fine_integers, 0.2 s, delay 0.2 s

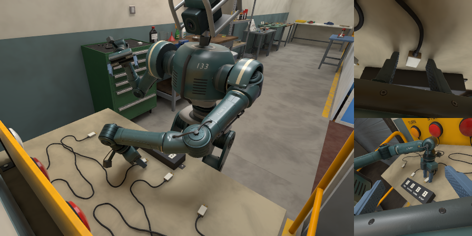R 241 -273 325, 53 80 -30, 75 -60 -28, 110. L 378 -36 19, -48 13 -87, -26 -97 0, 50. Base. Camera 753 439 611, -67 -52 -53, -63 77 4
24104,-27326,32489,-19603,-6970,-12235,11000,37808,-3608,1943,-29461,3894,7867,4987,0,0,0

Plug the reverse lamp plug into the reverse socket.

24103,-27321,32493,-19603,-6972,-12236,11000,37627,-3594,1632,-29458,3900,7877,655,-19,0,0
